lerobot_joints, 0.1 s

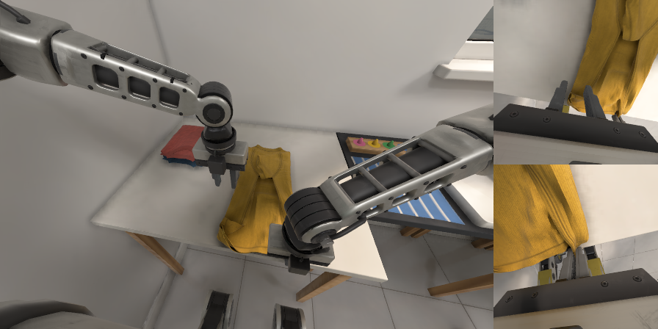R joints 100 18 -120 132 -100 66 -66, 251 -67 15, 0 -5 -100, -1 -100 5, 3. L joints 116 32 -120 115 104 -67 74, 382 113 103, 0 -1 -100, -1 -100 1, 32. Torso joints 301. Base. Camera 120 14 437, 70 12 -70, 17 -99 0
{"right_j1.pos": 99.8, "right_j2.pos": 18.4, "right_j3.pos": -120.1, "right_j4.pos": 131.7, "right_j5.pos": -100.1, "right_j6.pos": 66.5, "right_j7.pos": -66.3, "right_grip.pos": 3, "left_j1.pos": 115.5, "left_j2.pos": 32.3, "left_j3.pos": -120.2, "left_j4.pos": 115.0, "left_j5.pos": 103.9, "left_j6.pos": -66.9, "left_j7.pos": 73.7, "left_grip.pos": 29, "t1.pos": 301.1, "forward.pos": 0.0, "left.pos": 0.0, "turn_left.pos": 0.0}

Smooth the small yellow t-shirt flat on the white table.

{"right_j1.pos": 99.8, "right_j2.pos": 18.4, "right_j3.pos": -120.2, "right_j4.pos": 131.7, "right_j5.pos": -100.2, "right_j6.pos": 66.4, "right_j7.pos": -66.3, "right_grip.pos": 2, "left_j1.pos": 115.3, "left_j2.pos": 32.9, "left_j3.pos": -120.9, "left_j4.pos": 119.5, "left_j5.pos": 101.6, "left_j6.pos": -65.5, "left_j7.pos": 78.0, "left_grip.pos": 29, "t1.pos": 301.1, "forward.pos": 0.0, "left.pos": 0.0, "turn_left.pos": 0.0}
